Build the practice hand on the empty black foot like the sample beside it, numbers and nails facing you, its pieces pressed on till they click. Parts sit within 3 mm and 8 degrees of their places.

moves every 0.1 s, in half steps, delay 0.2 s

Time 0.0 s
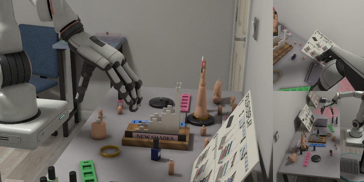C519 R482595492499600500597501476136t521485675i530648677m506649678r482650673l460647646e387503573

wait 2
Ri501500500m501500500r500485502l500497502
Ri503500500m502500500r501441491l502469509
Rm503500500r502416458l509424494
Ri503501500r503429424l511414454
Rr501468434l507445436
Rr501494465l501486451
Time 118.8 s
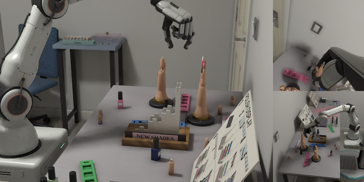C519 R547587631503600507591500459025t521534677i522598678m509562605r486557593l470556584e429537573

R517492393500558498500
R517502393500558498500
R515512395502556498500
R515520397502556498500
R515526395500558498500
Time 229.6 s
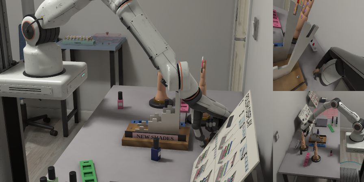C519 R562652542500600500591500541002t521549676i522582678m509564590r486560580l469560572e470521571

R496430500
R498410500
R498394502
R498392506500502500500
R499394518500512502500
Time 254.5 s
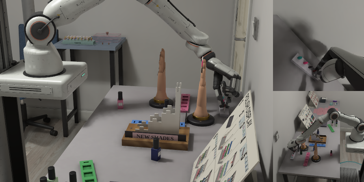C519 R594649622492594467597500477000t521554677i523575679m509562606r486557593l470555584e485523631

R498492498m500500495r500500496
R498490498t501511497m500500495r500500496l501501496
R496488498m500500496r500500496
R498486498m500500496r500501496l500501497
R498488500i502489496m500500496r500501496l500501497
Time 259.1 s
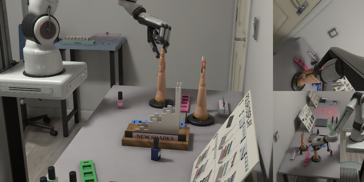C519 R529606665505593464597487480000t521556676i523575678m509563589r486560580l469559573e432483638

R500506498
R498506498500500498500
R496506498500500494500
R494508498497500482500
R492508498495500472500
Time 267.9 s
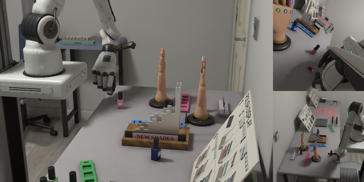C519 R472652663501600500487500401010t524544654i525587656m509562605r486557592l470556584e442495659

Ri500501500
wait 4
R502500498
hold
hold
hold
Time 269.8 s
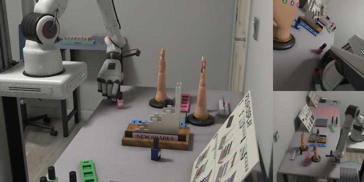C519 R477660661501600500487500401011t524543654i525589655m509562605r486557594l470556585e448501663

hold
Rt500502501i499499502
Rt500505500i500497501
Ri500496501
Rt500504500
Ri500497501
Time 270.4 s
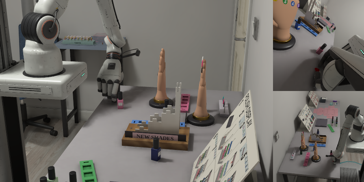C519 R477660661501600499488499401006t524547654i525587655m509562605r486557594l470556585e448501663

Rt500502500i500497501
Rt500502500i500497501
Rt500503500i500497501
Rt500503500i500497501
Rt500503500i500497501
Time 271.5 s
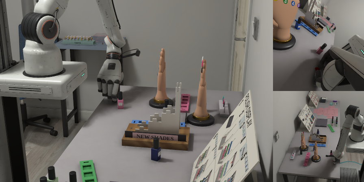C519 R477660661501600500488500401000t524551653i526583655m509561601r486557590l470556581e448501663

Rm500500496r500501496l501501497
Rm500500496r500501496l500501497
R498498500
R498492500m500501497r499501497l500501497
R498486498
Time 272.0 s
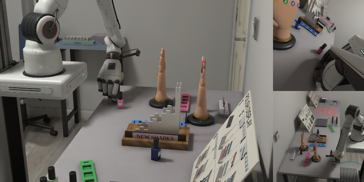C519 R477660661501600500488500401000t524551654i526582656m509561595r486558585l470558577e448501663

R498480498t501503499i501497499m500502498r499502498
R500478498
R500482498
R500486498
R500490498
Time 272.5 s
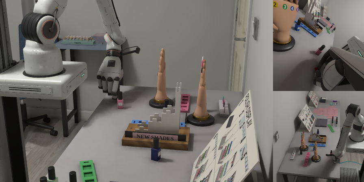C519 R477656661500600500488500401000t525552654i526581656m509563592r486560582l469558574e446498660

R498494498
hold
hold
hold
R500480498
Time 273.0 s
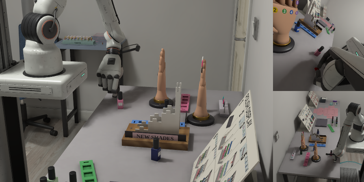C519 R477654661500600500488500401000t525552654i526581656m509563592r486560582l469558574e445497660

R500462498
R500452500
R498458498
R498474498
hold
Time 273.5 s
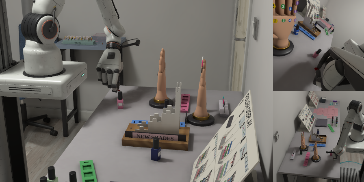C519 R477646661500600500488500401000t525552654i526581656m509563592r486560582l469558574e441492655

hold
hold
R500498498
B498498500
B493491500
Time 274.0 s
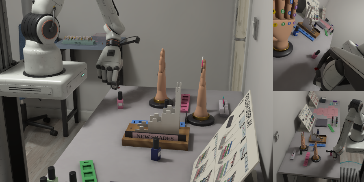C519 R477645661500600500488500401000t525552654i526581656m509563592r486560582l469558574e440492654

R498498498 B485481500
B477472500
B469463501
Rt500503499i500496498 B464457501
B461452501
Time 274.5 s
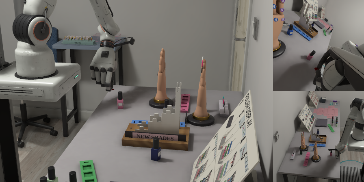C519 R463645650500600500488500401000t525552654i526581656m509563592r486560582l469558574e429492644

B459451500
B459451500
B461452501
B465457501
B470464500
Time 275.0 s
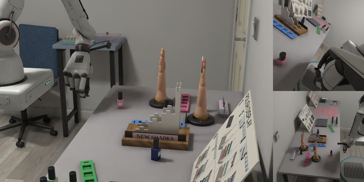C519 R439644630500600500488500401000t524552655i526581656m509563592r486560582l469558574e403492622

B475471500
B482478501
B491488501
hold
hold
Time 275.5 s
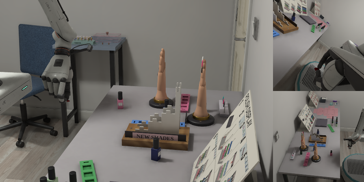C519 R425644618501600500489500401000t524552655i526581656m509563592r486560582l469558574e389492610

hold
hold
hold
R486502507507492512500
R473506519513484525500
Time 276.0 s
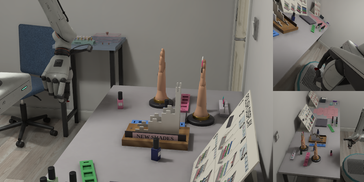C519 R426645618500600500489500401000t524552655i526581656m509563592r486560582l469558574e389492611

R459506530520478535500
R454506538526474541500
R452506542530468543500
R454506546534466542500
R458508550540466538500
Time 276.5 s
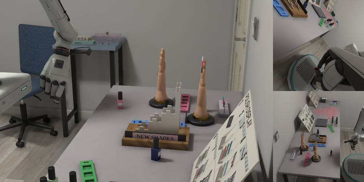C519 R412646629463592516510521403000t524552655i526581656m509563592r486560582l469558574e390491609

R462508550542466534500
R466508550543464530500
R473506553547464526500
R480506551549464522500
R488508549549464516500
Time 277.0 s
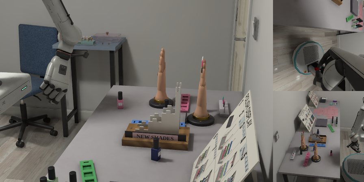C519 R401648643434570529526557422000t524552655i526581656m509563592r486560582l469558574e393493609

R494508550551464512500
R498506548552464507500
R504504544552464500500
R510504542552464494500
R518502539552466490500
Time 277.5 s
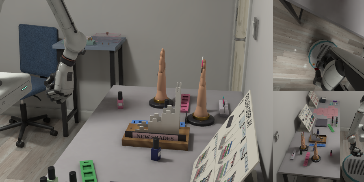C519 R399649656417548528539586467000t524552655i526581656m509563592r486560582l469558574e399497611

R524502535549466486500
R530502531547466480500
R535500526547468476500
R543500522545468470500
R549498518540468466500
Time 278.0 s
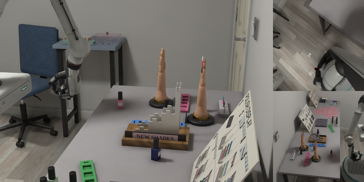C519 R405649666415549521553582523000t524552655i526581656m509563592r485560582l469558574e405500610

R553496515536468460500
R557496511534470458500
R564496505530468455500
R568498499524470451500
R576496494519470447500
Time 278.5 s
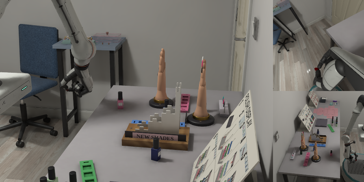C519 R421650669431571515561547563000t524552655i526581656m509563592r485560582l469558574e407500607

R577496486513470447500
R581496480507470448500
R583500474503472446500
R583502468499472446500
R578502462494474448500
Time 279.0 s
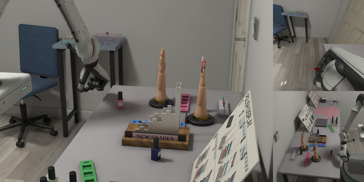C519 R445651666468594509553510584000t524552655i526581656m509563592r485560582l469558574e408499603

R562502465492478458500
R545504472491484470500
R523504483493492484500
R510502494498496492500
hold
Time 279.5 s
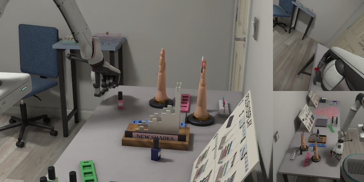C519 R462653658499600500539500592000t524552655i526581656m509563592r485560582l469558574e409499600

hold
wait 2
R498498498
R498506498500502500500
R496518500500504500500
R494526500500504500500
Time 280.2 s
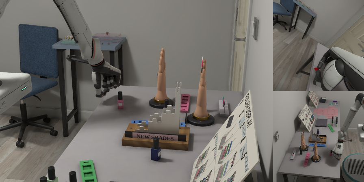C519 R462654658500600500538500592000t524552655i526581656m509563592r485560582l469558574e409499601

R496524500
R498518500
R498514500
R500508498
hold
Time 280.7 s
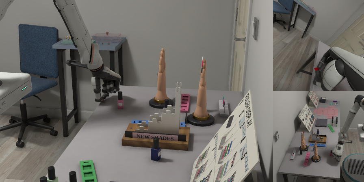C519 R462660658500600500540500592000t524552655i526581656m509563592r485560582l469558574e413503603

hold
Rt500502500i501497499
Rt500501500i500499500
Rt500499500i500501500
Rt500498500i500502500
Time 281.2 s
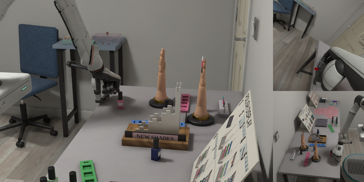C519 R462660658500600500540500592000t524552655i526581656m509563592r485560582l469558574e413503603

Rt500497500i500503500
Rt500497500i499503500
Rt500494500i499506500m500499502r500499502l500499502
Ri498508500m500499507r500500504l500500504
Rt500496500i499508501m500500509r500499505l500499505
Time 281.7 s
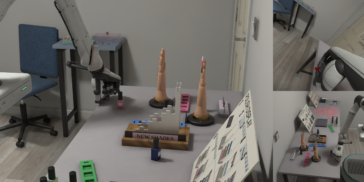C519 R462661658500600500540500592005t524548654i525585656m509563592r486560582l469558575e413503603

Rm500500509r500500505l500500504
Ri499503501m500499506r500500505
Rm500499504r500500503l500500502
Rr500500503l501500502
Ri500500501m500500502
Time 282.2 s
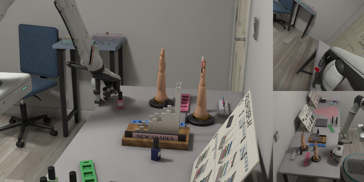C519 R462660658500600500540500592012t524543654i524592656m509562603r486559589l469558580e413503603

Rr500499502l501499502
R498496500i500499501
R502486498r500499502
R506474496r500499502l501499501
R514466491i500498499r500499501
R518466489l501499501
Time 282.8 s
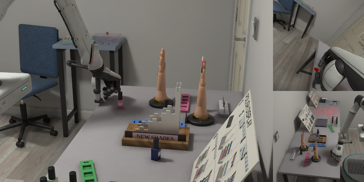C519 R462658658500600500540500592012t524543654i524592657m509561605r486558593l470556583e412502602

R519470489l500500501
R516474491
R508482494
R502490496
hold
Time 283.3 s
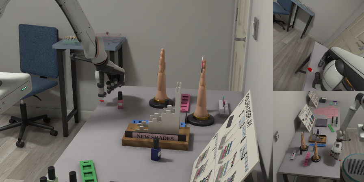C519 R467651656500600500540500592011t524544654i525590656m509561605r486557594l470556585e409499599

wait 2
Rt500499502i499502503
Rt500491510i497513514
Rt499470521i496535521
Rt498452519i496548515
Rt498455510i500540505
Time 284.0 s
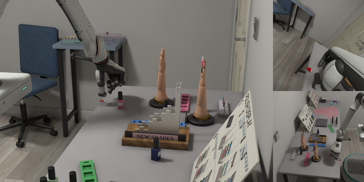C519 R467651656500600500540500592030t524532666i521607672m509561606r486557594l470556585e409498599

Rt499472501
Rt499488498i502507499
Rt499495499
hold
R490496508502500504500t500508501i500494501
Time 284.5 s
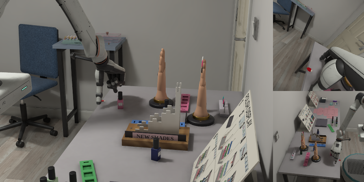C519 R467651656500600500540500592098t521485675i522648676m509561606r486557594l470556585e409498599

R473496523504496510500t500514502i500488502
R452496538507492518500t500514501i500485501
R430496549507490526500i500487500
R418496550506490534500t500504500i500489500
R410498544504490538500i500488500
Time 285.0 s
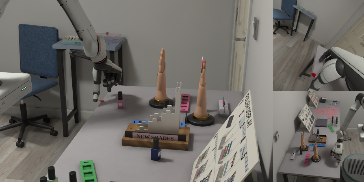C519 R455650665484599504535502594073t522501679i522629678m509561606r486557594l470556585e409499601

R404500535498490540500t500501498i500488500
R399500525494490540500t500507499i500489500
R398500511488490543500t500511500i500488500
R398502499482490543500t500512500i500488500
R401502489474490541500t500512500i500488500
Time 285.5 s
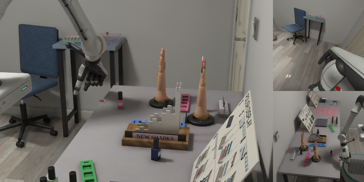C519 R427649671450587495522519596056t522509677i522611678m509561606r486557594l470556585e409503608

R401504477466492542500t500511500i500488500
R410504466460492540500t500511500i500488500
R412506454452492536500t500511500i500488500
R425506448445492531500t499511500i500488500
R437506441441494523500t500511500i500494500
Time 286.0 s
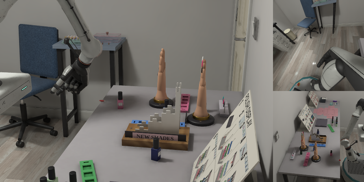C519 R403649663427560467505552585032t522525677i522594678m509561606r486557594l470556585e409508617

R453506438439494515500t500512500i500496500
R463506440436494509500t500512500
R475506441436492501500t500512500
R485506443438492493500t500504499i501494498m499500499l501500499
R495504444439492487500t501515495i503482494m500500496r500501496l501500497
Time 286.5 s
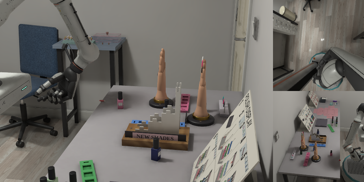C519 R391649646424524440494590543010t521543677i522586678m509561606r486557594l470556585e408516627

R502504448439492481500t500501500i500499500m499500500r500501500l501500500
R508504452441492475500t501509498i501495498m500500499r500500499l500500499
R516502457445490471500t501514496i501490496m500500496r500501496l500501497
R522500463450490466500t500497501i499507502m500500501r500500501l500500501
R526500467452490460500t499492503
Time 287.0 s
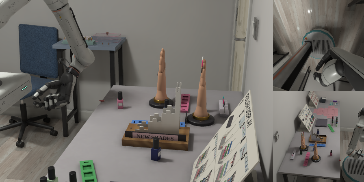C519 R394649631430501429517597485000t522556674i524573674m509562601r486558590l470556581e406524635

R531500470456488458500m500500503r500500503l500500502
R535500476458486456500m500500501r500500501l500500501
R529498483468488463500
R514498491485494483500
hold
